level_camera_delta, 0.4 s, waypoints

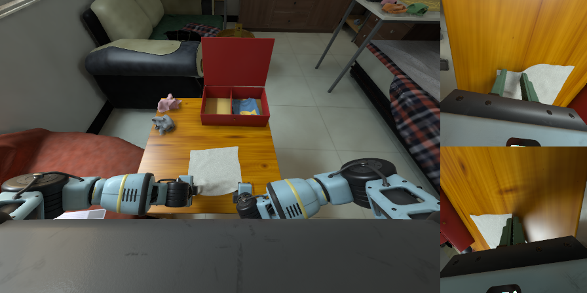R 94 657 184, 1 82 57, -2 57 -82, 2. L -131 656 187, 1 94 35, 1 -35 94, 29. Base. Head 0 58. Camera 1217, 0 85 53, 100 0 0

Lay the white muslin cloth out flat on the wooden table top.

R507500500500500500503 L502501486500500500501 B500500500
